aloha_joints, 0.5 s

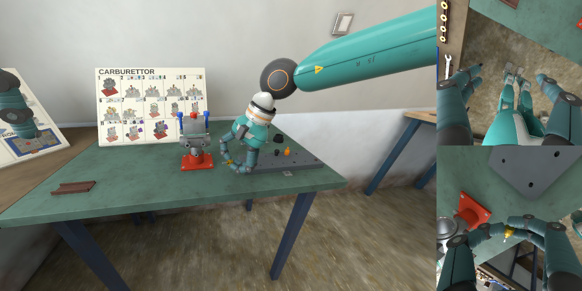R joints 78 50 -82 90 -96 50 18, 522 -98 42, 17 33 -93, -76 -56 -34, 6, tips 0 -15 129, 12 5 129, -12 12 131. L joints 85 79 -66 125 -81 87 -5, 370 239 221, 0 -1 -100, 35 -94 1, 95, tips 0 56 146, 12 -55 147, -12 -56 147. Torso joints 481. Base. Head -9 29. Camera 198 -14 283, 87 -13 -48, -15 -99 0
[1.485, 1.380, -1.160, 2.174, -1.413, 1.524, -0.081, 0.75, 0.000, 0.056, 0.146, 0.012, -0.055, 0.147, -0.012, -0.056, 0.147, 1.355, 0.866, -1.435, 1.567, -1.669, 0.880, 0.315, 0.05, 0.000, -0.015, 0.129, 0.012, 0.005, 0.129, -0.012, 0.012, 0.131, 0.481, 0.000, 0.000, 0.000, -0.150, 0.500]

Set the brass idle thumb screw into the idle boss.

[1.487, 1.381, -1.160, 2.175, -1.412, 1.525, -0.080, 0.75, 0.000, 0.056, 0.146, 0.012, -0.055, 0.147, -0.012, -0.056, 0.147, 1.266, 0.953, -1.377, 1.636, -1.685, 0.731, 0.832, 0.00, 0.000, -0.012, 0.127, 0.012, 0.006, 0.129, -0.012, 0.007, 0.128, 0.481, 0.000, 0.000, 0.000, -0.147, 0.499]
